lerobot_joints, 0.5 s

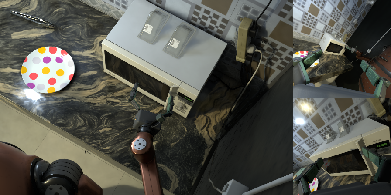R joints -52 41 16 119 -58 -20 -54, 322 -633 278, 87 -44 -22, -48 -84 -26, 138. L joints 10 30 -6 106 -68 75 -50, 427 82 388, 2 -100 -7, -95 -4 32, 138. Torso joints 607. Camera -191 -361 1601, 34 -16 -92, -28 -96 7
{"right_j1.pos": -52.4, "right_j2.pos": 41.2, "right_j3.pos": 15.9, "right_j4.pos": 118.9, "right_j5.pos": -58.2, "right_j6.pos": -19.5, "right_j7.pos": -54.0, "right_grip.pos": 100, "left_j1.pos": 10.0, "left_j2.pos": 29.6, "left_j3.pos": -5.6, "left_j4.pos": 105.6, "left_j5.pos": -67.6, "left_j6.pos": 74.9, "left_j7.pos": -49.8, "left_grip.pos": 100, "t1.pos": 606.8}

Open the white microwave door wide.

{"right_j1.pos": -44.4, "right_j2.pos": 37.8, "right_j3.pos": 3.6, "right_j4.pos": 115.7, "right_j5.pos": -56.7, "right_j6.pos": -49.1, "right_j7.pos": -67.4, "right_grip.pos": 100, "left_j1.pos": 10.1, "left_j2.pos": 29.6, "left_j3.pos": -5.6, "left_j4.pos": 105.6, "left_j5.pos": -67.6, "left_j6.pos": 74.9, "left_j7.pos": -49.7, "left_grip.pos": 100, "t1.pos": 606.0}
